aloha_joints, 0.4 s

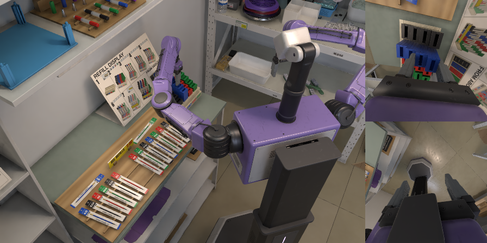R joints 151 50 58 119 -15 -110 93, 383 -183 296, 0 0 -100, 0 -100 0, 94. L joints 83 32 111 59 31 127 110, 640 270 143, -1 0 -100, 75 66 0, 53. Torso joints 759. Base. Camera -658 557 1265, 66 -17 -73, -27 -96 -1
[1.449, 0.563, 1.934, 1.027, 0.534, 2.224, 1.920, 0.56, 2.631, 0.877, 1.010, 2.070, -0.262, -1.913, 1.620, 1.00, 0.759, 0.000, 0.000, 0.000]

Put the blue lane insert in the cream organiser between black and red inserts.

[1.436, 0.564, 1.938, 1.029, 0.534, 2.211, 1.926, 0.42, 2.631, 0.876, 1.010, 2.069, -0.262, -1.913, 1.619, 1.00, 0.759, 0.000, 0.000, 0.000]
